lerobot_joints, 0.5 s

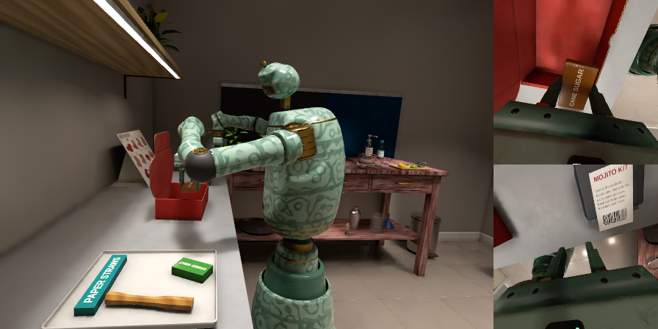R joints 128 80 -110 130 135 -112 86, 372 -342 149, 2 1 -100, 0 -100 -1, 37. L joints 86 28 -70 112 133 -136 41, 440 94 118, 0 0 -100, -100 1 0, 49. Torso joints 271. Base. Camera 277 1111 384, -4 -98 -17, -100 3 5
{"right_j1.pos": 128.0, "right_j2.pos": 80.5, "right_j3.pos": -109.7, "right_j4.pos": 130.5, "right_j5.pos": 134.5, "right_j6.pos": -111.9, "right_j7.pos": 86.0, "right_grip.pos": 34, "left_j1.pos": 85.8, "left_j2.pos": 27.8, "left_j3.pos": -70.0, "left_j4.pos": 111.9, "left_j5.pos": 133.4, "left_j6.pos": -135.6, "left_j7.pos": 41.2, "left_grip.pos": 45, "t1.pos": 271.3, "forward.pos": 0.0, "left.pos": 0.0, "turn_left.pos": 0.0}

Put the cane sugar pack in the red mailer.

{"right_j1.pos": 128.2, "right_j2.pos": 80.4, "right_j3.pos": -109.6, "right_j4.pos": 130.4, "right_j5.pos": 134.8, "right_j6.pos": -112.0, "right_j7.pos": 86.2, "right_grip.pos": 34, "left_j1.pos": 86.0, "left_j2.pos": 7.5, "left_j3.pos": -72.8, "left_j4.pos": 96.1, "left_j5.pos": 126.7, "left_j6.pos": -134.6, "left_j7.pos": 44.7, "left_grip.pos": 42, "t1.pos": 270.4, "forward.pos": -0.1, "left.pos": 0.0, "turn_left.pos": 0.0}
